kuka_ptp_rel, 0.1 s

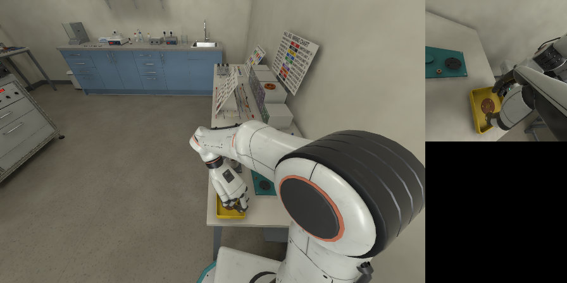R joints -40 10 117 -44 106 133, 352 173 59, 1 1 -100, -54 -84 -1, 59, tips 21 26 177, 34 106 178, 9 106 178, -14 59 84, -32 58 75. Torso joints 459. Camera 21 176 682, 72 17 -68, 23 -97 0

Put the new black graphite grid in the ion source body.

PTP_REL {A1 0.68, A2 -0.45, A3 0.36, A4 -1.48, A5 -0.36, A6 -1.84}
GRIP(57.9)
SET_little({little_x -0.2, little_y -0.6, little_z 1.5})
